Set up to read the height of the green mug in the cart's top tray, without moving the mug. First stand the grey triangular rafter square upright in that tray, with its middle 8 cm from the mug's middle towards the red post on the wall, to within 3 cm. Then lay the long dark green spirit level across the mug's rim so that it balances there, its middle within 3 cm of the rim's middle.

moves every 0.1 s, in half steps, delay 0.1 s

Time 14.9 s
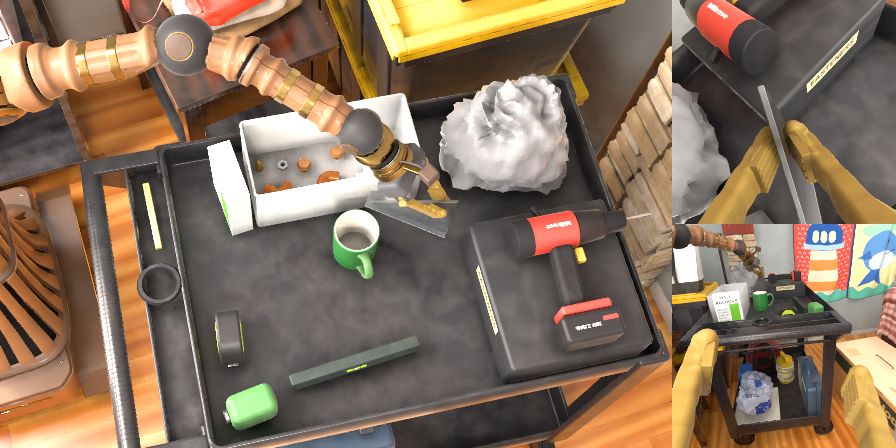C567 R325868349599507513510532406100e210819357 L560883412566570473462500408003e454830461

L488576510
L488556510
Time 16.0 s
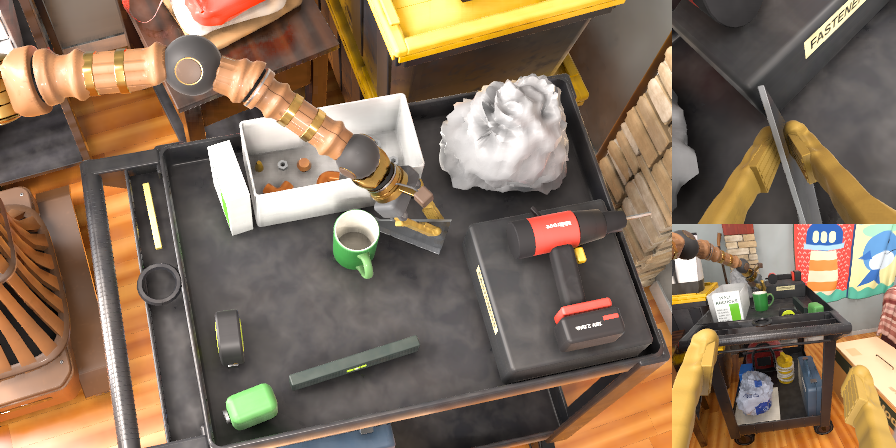C567 R325868349599506513510532406100e211819357 L560901413567570473463500407003e456838458

hold
hold
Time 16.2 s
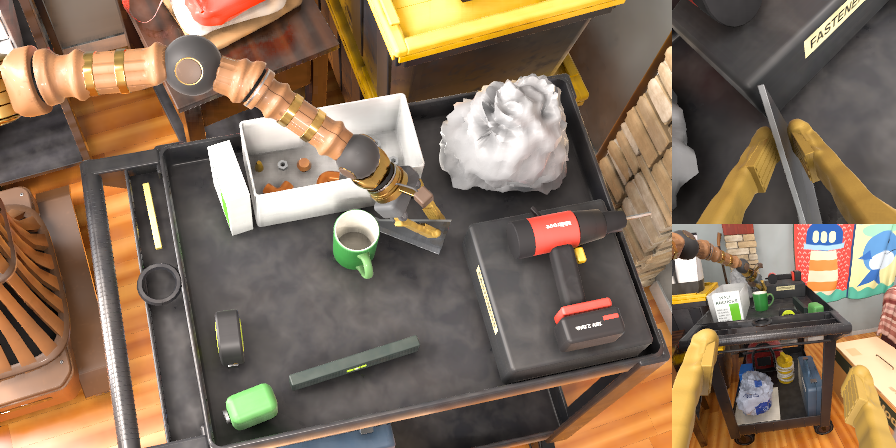C567 R325868349599506513510532406100e211819357 L560902413567570473463500407017e456838458

L484482510
L476464513
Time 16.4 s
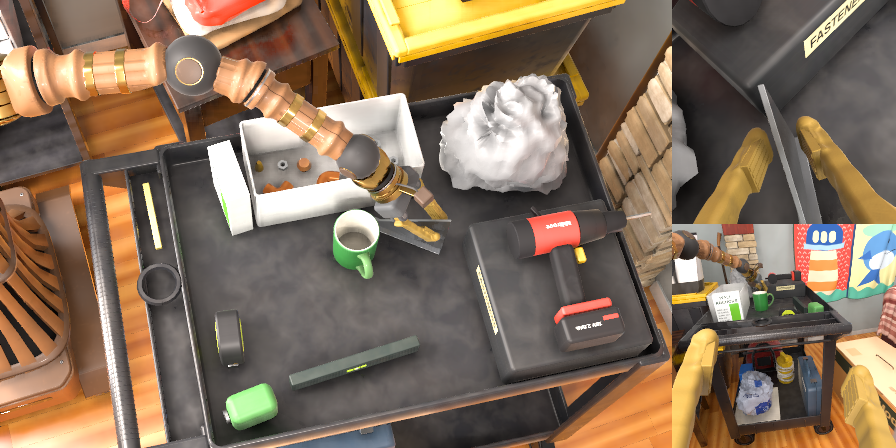C567 R325868349599506513510532406100e211819357 L560901413566570473463500407022e456838458

L462444506500498500500
L444424495500494500500
